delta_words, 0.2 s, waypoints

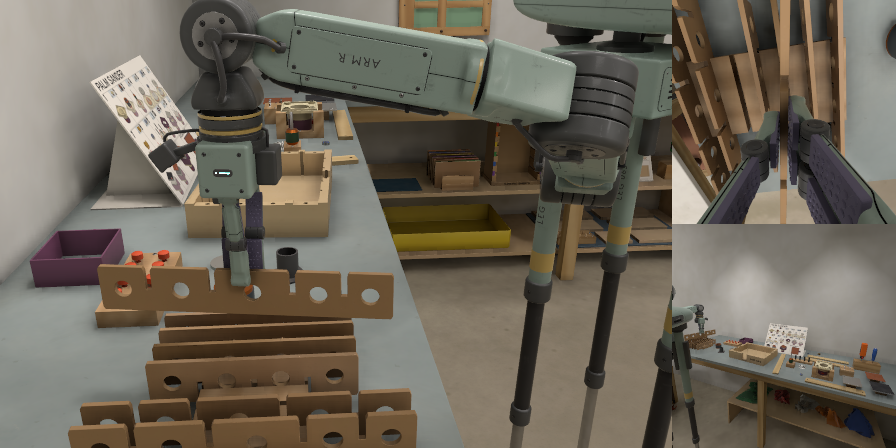R -107 297 605, 0 100 -1, 10 1 100, 5. Base. Camera 455, -1 38 93, 100 1 0

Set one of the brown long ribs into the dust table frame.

R left 9 up 1 away 54 tipaway 1 cw 8 close 5 B500500500
